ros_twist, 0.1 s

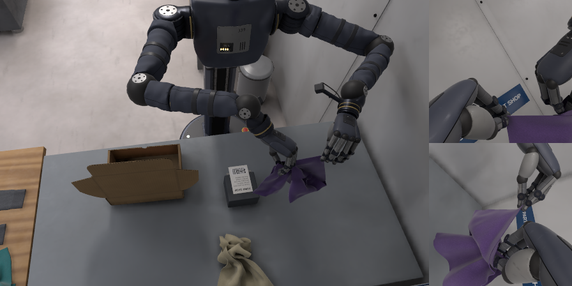R 629 58 365, 47 -2 -88, 32 94 15, 0, tips 21 49 121, 21 61 128, 4 48 123, -12 46 122, -28 49 109. L 638 177 418, 58 -42 -70, -65 27 -71, 0, tips 15 -44 124, 22 -51 126, 6 -45 124, -13 -46 122, -28 -49 109. Base. Camera 986 -212 1196, -49 9 -87, 14 99 3

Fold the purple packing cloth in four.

right_twist: {linear: {x: -0.023, y: 0.026, z: 0.014}, angular: {x: -0.02, y: -0.20, z: 0.40}}
right_gripper: {position: 0.000}
right_thumb: {thumb_x: 0.000, thumb_y: 0.000, thumb_z: 0.000}
right_index: {index_x: 0.000, index_y: 0.000, index_z: 0.000}
right_middle: {middle_x: 0.000, middle_y: 0.000, middle_z: 0.000}
right_ring: {ring_x: 0.000, ring_y: 0.000, ring_z: 0.000}
right_little: {little_x: 0.000, little_y: 0.000, little_z: 0.000}
left_twist: {linear: {x: -0.014, y: 0.001, z: 0.063}, angular: {x: 0.22, y: -0.07, z: -0.46}}
left_gripper: {position: 0.000}
left_thumb: {thumb_x: 0.000, thumb_y: 0.000, thumb_z: 0.000}
left_index: {index_x: 0.000, index_y: 0.000, index_z: 0.000}
left_middle: {middle_x: 0.000, middle_y: 0.000, middle_z: 0.000}
left_ring: {ring_x: 0.000, ring_y: 0.000, ring_z: 0.000}
left_little: {little_x: 0.000, little_y: 0.000, little_z: 0.000}
cmd_vel: {linear: {x: 0.000, y: 0.000}, angular: {z: 0.00}}
